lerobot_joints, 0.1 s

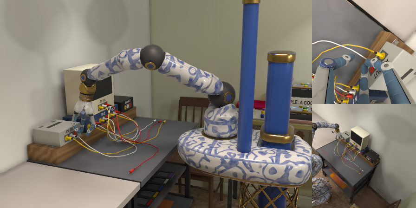R joints -44 56 -51 76 49 56 -12, 654 164 131, 22 3 -97, 97 -1 22, 21, tips 0 -34 147, 7 7 145, -9 6 146. Torso joints 542. Base. Camera -211 1329 608, 38 -89 -25, -92 -39 -2
{"j1.pos": -44.4, "j2.pos": 55.9, "j3.pos": -51.0, "j4.pos": 76.1, "j5.pos": 48.9, "j6.pos": 55.9, "j7.pos": -12.0, "grip.pos": 15, "thumb_x.pos": 0.0, "thumb_y.pos": -34.3, "thumb_z.pos": 146.7, "index_x.pos": 6.7, "index_y.pos": 7.3, "index_z.pos": 145.0, "middle_x.pos": -9.2, "middle_y.pos": 5.7, "middle_z.pos": 146.3, "t1.pos": 541.7, "forward.pos": 0.0, "left.pos": 0.0, "turn_left.pos": 0.0}

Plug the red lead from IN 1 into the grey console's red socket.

{"j1.pos": -45.7, "j2.pos": 52.4, "j3.pos": -50.5, "j4.pos": 79.5, "j5.pos": 46.9, "j6.pos": 58.7, "j7.pos": -19.1, "grip.pos": 15, "thumb_x.pos": 0.0, "thumb_y.pos": -34.3, "thumb_z.pos": 146.9, "index_x.pos": 9.8, "index_y.pos": 6.4, "index_z.pos": 146.2, "middle_x.pos": -9.7, "middle_y.pos": 5.7, "middle_z.pos": 146.8, "t1.pos": 541.3, "forward.pos": 0.1, "left.pos": 0.0, "turn_left.pos": 0.0}
